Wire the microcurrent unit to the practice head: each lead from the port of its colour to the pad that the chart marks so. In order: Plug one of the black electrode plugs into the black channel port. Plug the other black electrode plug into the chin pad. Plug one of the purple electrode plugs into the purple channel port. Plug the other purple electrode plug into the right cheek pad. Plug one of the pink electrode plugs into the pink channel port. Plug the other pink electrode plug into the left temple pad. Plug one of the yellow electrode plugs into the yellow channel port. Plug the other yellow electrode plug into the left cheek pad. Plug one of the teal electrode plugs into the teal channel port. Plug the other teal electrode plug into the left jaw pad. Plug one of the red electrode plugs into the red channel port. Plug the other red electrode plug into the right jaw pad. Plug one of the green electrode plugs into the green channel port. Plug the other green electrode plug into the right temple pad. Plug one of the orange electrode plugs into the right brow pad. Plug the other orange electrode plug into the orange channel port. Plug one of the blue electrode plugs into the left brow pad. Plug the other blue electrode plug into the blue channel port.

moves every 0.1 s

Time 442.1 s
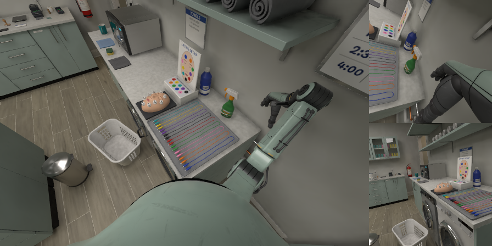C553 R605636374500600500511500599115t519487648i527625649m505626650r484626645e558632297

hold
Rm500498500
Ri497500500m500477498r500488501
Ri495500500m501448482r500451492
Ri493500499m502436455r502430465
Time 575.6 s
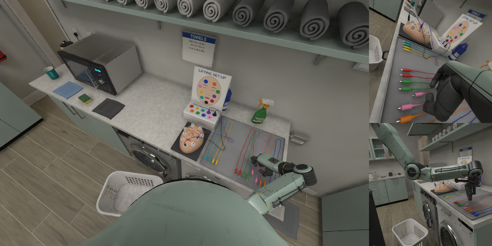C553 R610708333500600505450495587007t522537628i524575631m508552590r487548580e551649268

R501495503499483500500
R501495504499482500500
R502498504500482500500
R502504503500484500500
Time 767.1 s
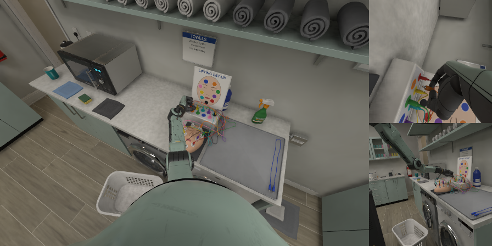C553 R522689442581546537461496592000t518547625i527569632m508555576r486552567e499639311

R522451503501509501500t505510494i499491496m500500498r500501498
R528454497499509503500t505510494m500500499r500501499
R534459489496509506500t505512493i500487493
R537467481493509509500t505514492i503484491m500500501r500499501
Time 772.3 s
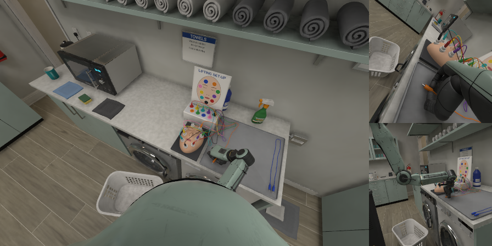C553 R553723352503600509425497567002t522541628i524570630m508553581r487550572e522659266

Rt500495500i499506501
Rt500496500i499506501
Rt500499500
Rt500501500i499503501
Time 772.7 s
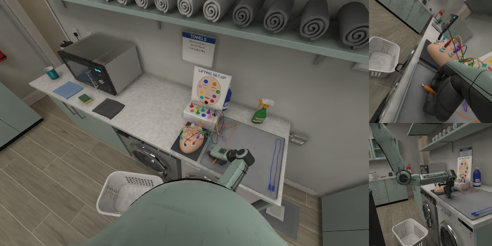C553 R553723352503600509425497566008t522537628i524575630m508553581r487550572e522659266

hold
R500499500
R500490500
R500479501i500500501
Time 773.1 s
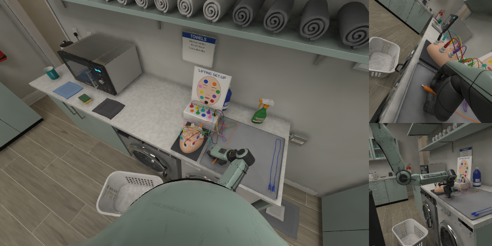C553 R553721352503600509425497566008t521538628i523577631m508553581r487550572e522659265

R500468501499500501500i500499500m500499504r500499503
R500460500m500499506r500499506
R500457499498500501500i500499499m500500507r500499506
R499460499498500502500t500500501r500500504
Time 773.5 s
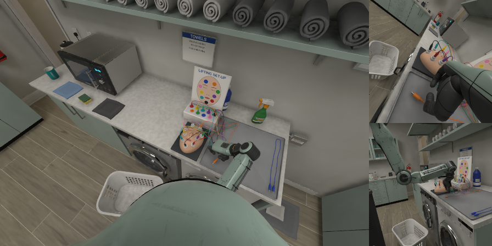C553 R553705352503600507425497567007t522538628i523576631m508552586r487548577e523659266

R501483502498500502500t501500501r500500502
R504508505498500502500m499500501
R505523506r500500501
R505527505m500500501
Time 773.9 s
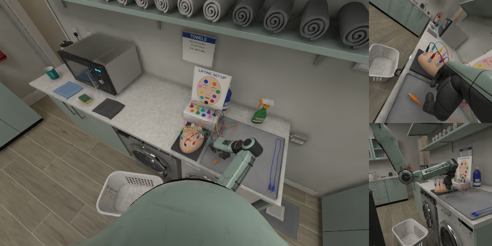C553 R554705353500600505426497567007t522538629i524576631m508552589r487548579e525658269

R503519503500500500500m500500501
hold
R500500500
hold
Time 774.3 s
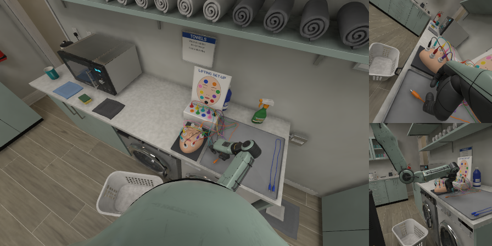C553 R555710354500600505426497567007t522538629i524576631m508552589r487548580e526657270

hold
R499511495500503500500
R498522491500506500500
R497524490500506500500
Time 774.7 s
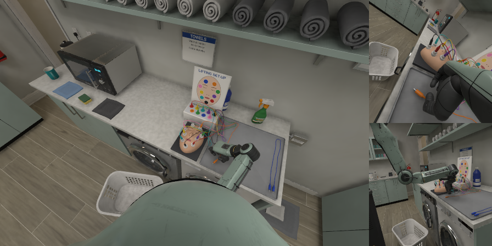C553 R554715352500600505429497570007t522538629i524576631m508552589r487548580e524658267

R498521491500505500500
R499517495500504500500
R500513498
R500509500
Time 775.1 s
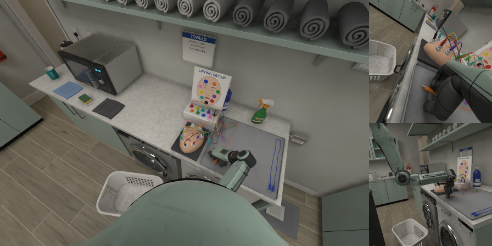C553 R554722350500600505433496574007t522538629i524576631m508552589r487548580e522659264

R500506500
R500503500
hold
Ri500499500
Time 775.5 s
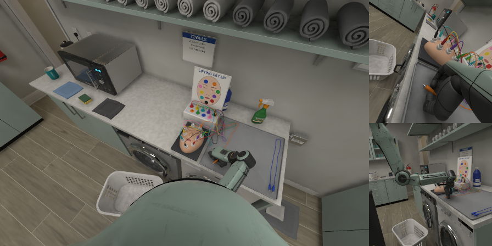C552 R554723350500600505433496574007t522538628i524575630m508552589r487548580e522659265

Rt500503499i500496499m500500497r500500497
Rt500506498i501494498m500500496r500500496
Rt500505498
Rm500500496r500500497
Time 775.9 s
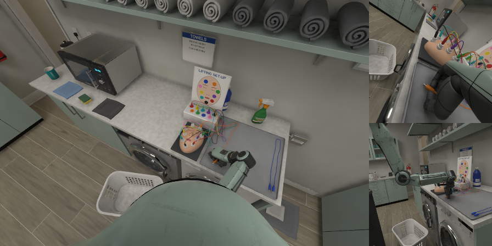C553 R554724350500600505433497574000t522542626i524571628m508552586r487548576e522659264

R499499500i500498500m500500496r500500497
R499493499t500501500m500500496r500500497
R497488495500497500500m500500496r500501497
R492486485500492500500t500502500i500498500m500500496r500501497
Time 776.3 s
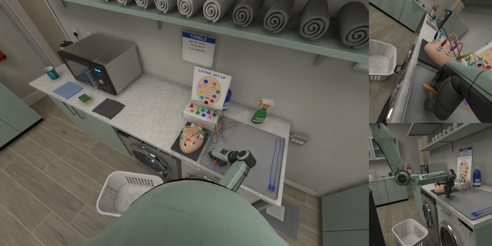C553 R553721349500600505431497573000t522542627i524570629m508552581r487549572e521659263

R487487476500488500500t500503500m500500496r500501497
R483491469500485500500m500501497r500501497
R482498467499483500500i501497499
R483510470499483500500t501503499m500501499r500501498
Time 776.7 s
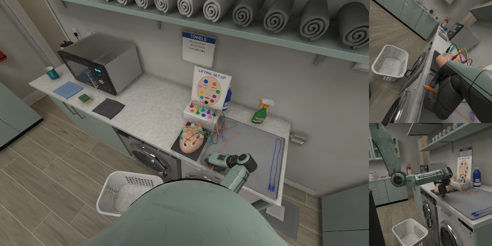C553 R547717337500600505417497556000t522543627i524570630m508553577r487550569e517661258

R487518477499486501500r500502499
R494521489499493501500i500497499
R499520497
R500515500
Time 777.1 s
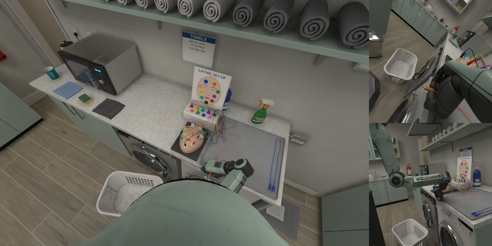C553 R543726330499600504411497545000t522543627i524569630m508554576r487552568e515661256

R500509500500500500500
R500504500t500503500
Rr500499500
hold
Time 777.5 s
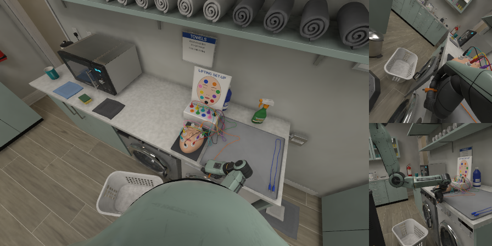C552 R543728330499600505411497545000t523544628i524569630m508554576r487552568e515661257

Rt500503499i501496499
Rt500507497i501493497m500500501r500500501
R500501501t501514493i503487493m500500502r500500502
Rt502520488i504481488m500500501r500500501
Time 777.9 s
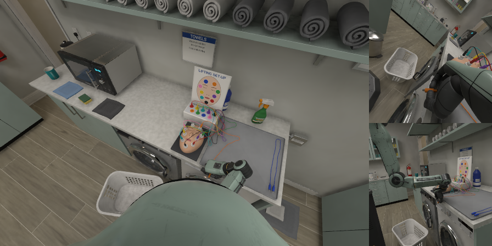C553 R543728330499600505411497545000t523544628i525569630m508554577r487551569e515661257

R500501501t502521488
R500496500m500500499r500500499
R499483499
R498468498500500500500i504480488m500500499
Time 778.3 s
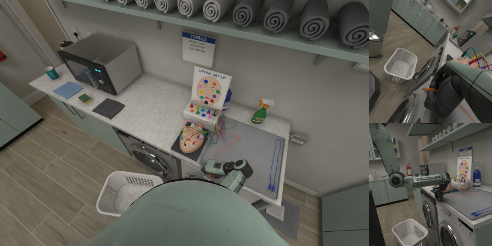C553 R543725330499600505411497545000t522545628i524569630m508554577r487551568e515661256

R496456497502500498500
R495450501504501497500
R493450511504502497500
R491453521504502497500
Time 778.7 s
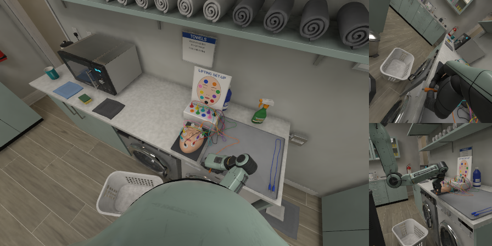C552 R541704332503599510412498547000t522545628i525569631m508554576r487551568e512662254

R491458531505502497500
R491463537506502497500
R490468542506502497500
R489473544506502496500
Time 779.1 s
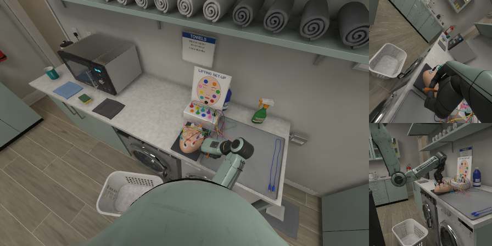C553 R537687348509598518413499549000t522545628i525569631m508554576r487551568e516661261

R489477546506501496500
R489480548506501497500
R489484550506502497500
R490487551506502496500
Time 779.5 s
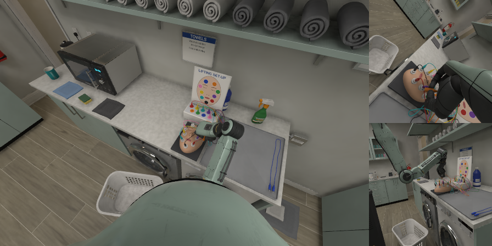C553 R532678369515596525414501551000t522545628i525569631m508554576r487551568e519658273

R490489551507502496500
R489490552507502496500
R489493552507502496500
R490496552507502496500
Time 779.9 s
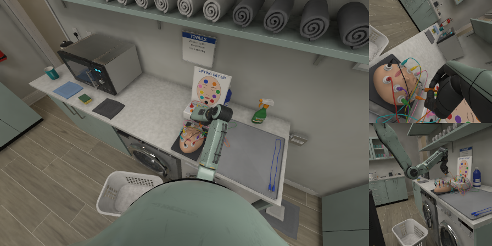C553 R528674393522592532416501554000t522545628i525569631m508554576r487551568e519653287

R490498552507502496500
R490500552507502496500
R490503552507502496500
R490506552507502496500
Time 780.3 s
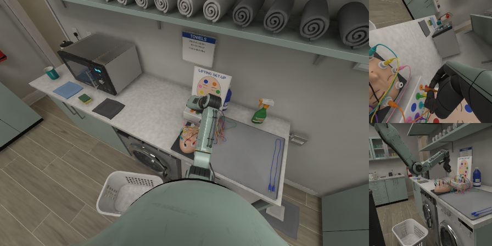C553 R524673416529587539418501557000t522545628i525569631m508554576r487551568e517646300

R491511551506502496500
R491517548506501496500
R493525540507501496500
R495533530506501496500
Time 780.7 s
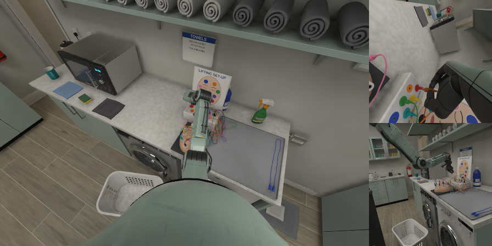C553 R520680437535582545419501559000t522545628i525569631m508554576r487551568e515638312

R497539516504501498500
R499537504
R501524499
R501509499501500499500
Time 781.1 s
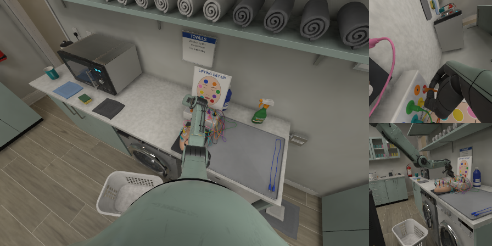C553 R519694442536580547420501560000t522545628i525569631m508554576r487551568e514635315

hold
R500501499
hold
hold
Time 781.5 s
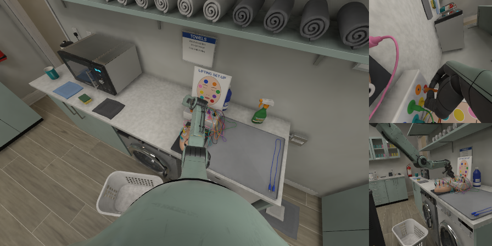C553 R519695442537580548420501560000t522545628i525569631m508554576r487551568e514636315

R502504501501503503500
R503507502501506506500
R503508502501507507500
R503508503501507506500
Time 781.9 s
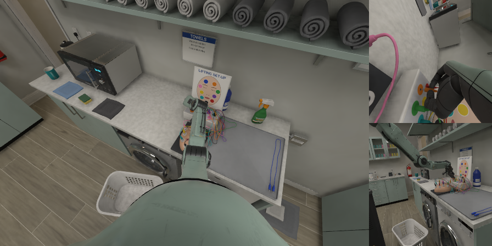C553 R520698442534582546426494567000t522545628i525569631m508554576r487551568e515635315

R502508501500504504500
R500507500
R500505499
R500504498
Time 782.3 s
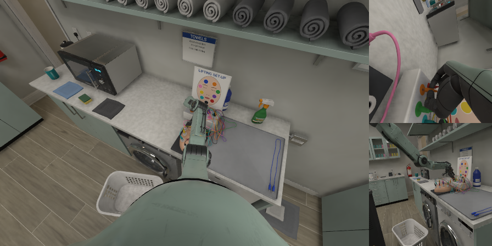C552 R520700443533583545428492569000t522545628i525569631m508554576r487551568e515634316

R500504497500500500500
R499505496
R496505494
R493505492
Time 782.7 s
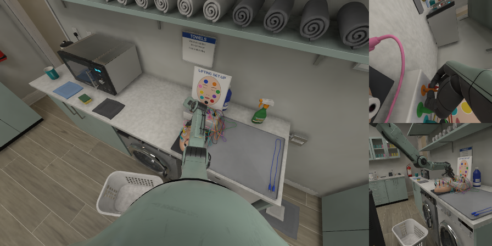C553 R519700441534583545428492569000t522545628i525569631m508554576r487551568e515636314

R496505495
R499505499t504521488i504478486r500501499
hold
hold
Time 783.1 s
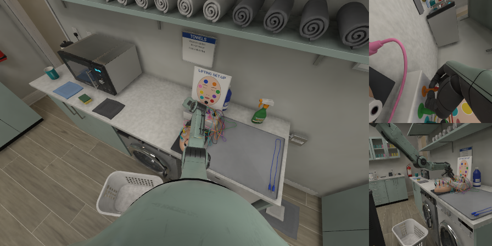C552 R519700442534583545428491569000t521545628i525569632m508554576r486552567e514636314

R499504498
hold
hold
Rt505522487i505477485
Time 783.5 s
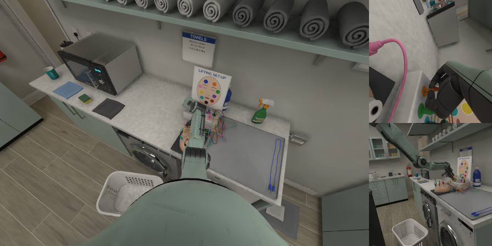C553 R519700441534583545428492569000t521545628i525569632m508554576r487552567e514636314

R499505498t505523486i505477484
R499508498i505476484
R499512498
R499516497
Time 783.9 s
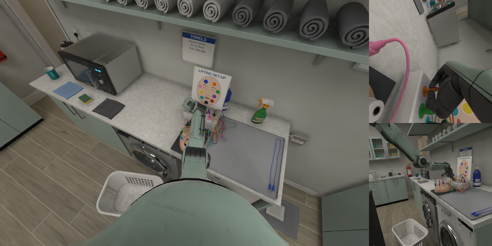C552 R519702442534582546428491569000t520545628i524569632m508554576r487552567e514636315

R499518497
R499514497
hold
hold
R499507498
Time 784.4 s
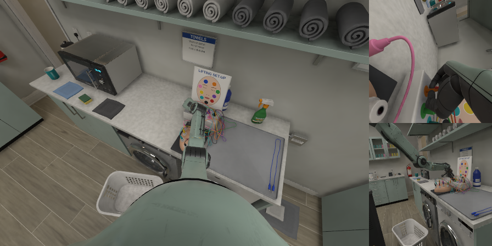C552 R519702442533582546428491569000t520545628i524570632m508554576r487552567e514636315

R499501499
R499499499
R500498499
R500497499
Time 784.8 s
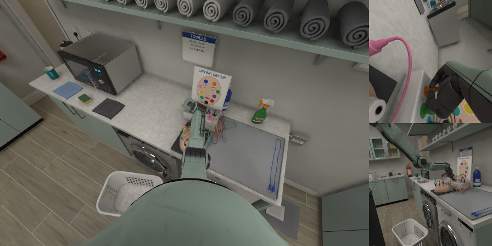C553 R519702441533583545428492569000t520546628i524569632m508554576r487552567e514636313

hold
hold
R499499499t505521487i505478484r500499501
R499500499t504511493i503488491m500499505r500498505
Rt502499499i500500497m500500507r500497509
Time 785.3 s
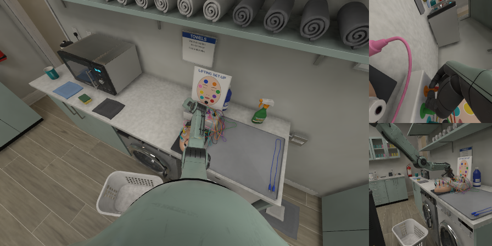C553 R519702441534583545428492569000t521545628i525569632m508553577r487551569e514636314

R499498499t501494500i499504498m500498510r500500508
R499486499t501493501i499504499m500500511r500499507
R501473498i499504500m500500506
R509465490498499500500t500498500i500501500m500501504r500498503
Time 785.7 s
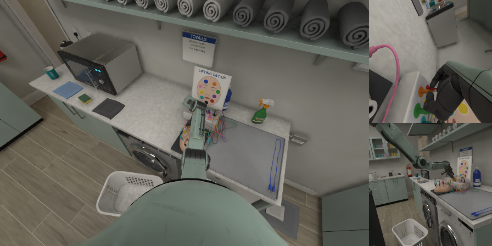C553 R519696441534583545428492569005t522539629i524574631m508552590r487549579e514638312

R518465481496498501500m500500501
R526474471495498501500m499500500
R532486463494497501500m500500499
R535494459494497501500
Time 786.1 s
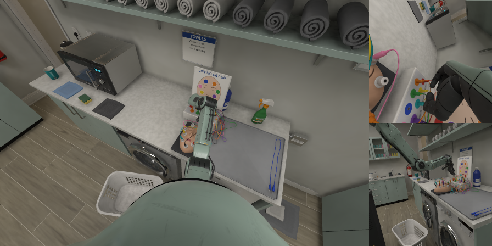C553 R529684428531586541425496566005t522539628i524574630m508552590r487548580e519643304

R535497459494497501500
R535500459494497501500
R536501460493497501500
R536503460493497501500
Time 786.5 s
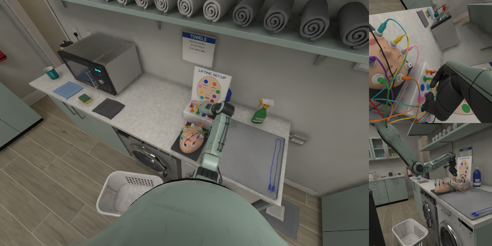C553 R545683410528589535422500563005t522539628i524574630m508552590r487548580e525647296

R535503460494497501500
R535505459494498501500
R535505459493498501500
R535506459493497501500
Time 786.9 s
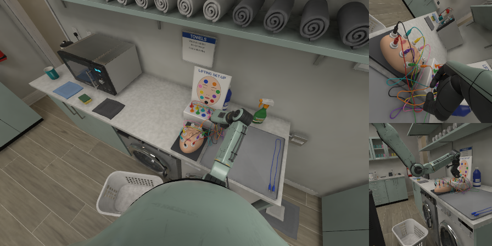C553 R560685392525592528420504560005t522539628i524574630m508552590r487548580e531649289

R535506460494497500500
R535507460493497500500
R535508460493497501500
R536508459494497501500
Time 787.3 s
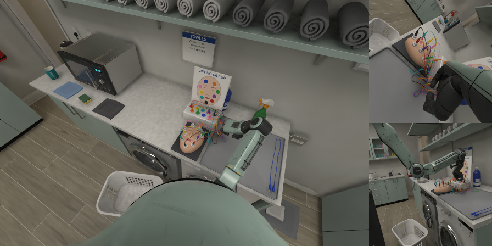C553 R575688373523595522417508555005t522539628i524574630m508552590r487548580e537650284

R535508459494497501500
R535508460493497501500
R535509461493497501500
R535510460494497501500
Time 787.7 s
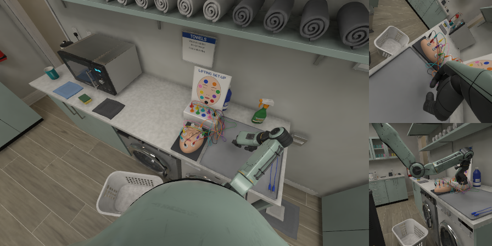C553 R591691355521597514414511550005t522539628i524574630m508552590r487548580e544648280

R535510460494497501500
R535511461494497500500
R535511461494498500500
R534512461493498501500
